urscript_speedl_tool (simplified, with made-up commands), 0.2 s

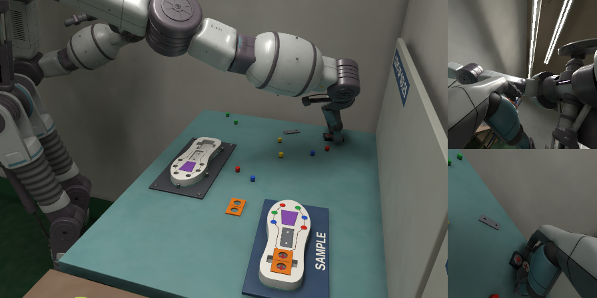R 352 517 1035, 26 96 -1, 7 -1 100, 14, tips 24 33 133, 27 81 136, 9 54 83. L -437 180 1163, -78 -1 -63, -52 57 64, 119, tips 21 13 152, 30 -130 154, 6 -130 154. Base. Camera 525, 1 48 88, 100 -1 0

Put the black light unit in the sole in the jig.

right: speedl(in_tool([-0.020, -0.004, -0.073, 0.00, 0.01, 0.17]), a=5)
right: rq_move(255)
right: set_thumb([0.000, 0.000, 0.000])
right: set_index([0.000, 0.000, 0.000])
right: set_middle([0.000, 0.006, -0.005])
left: speedl(in_tool([0.000, 0.000, 0.000, 0.00, 0.00, 0.00]), a=5)
left: rq_move(0)
left: set_thumb([0.000, 0.000, 0.000])
left: set_index([0.000, 0.000, 0.000])
left: set_middle([0.000, 0.000, 0.000])
set_base([0.000, 0.000, 0.00])
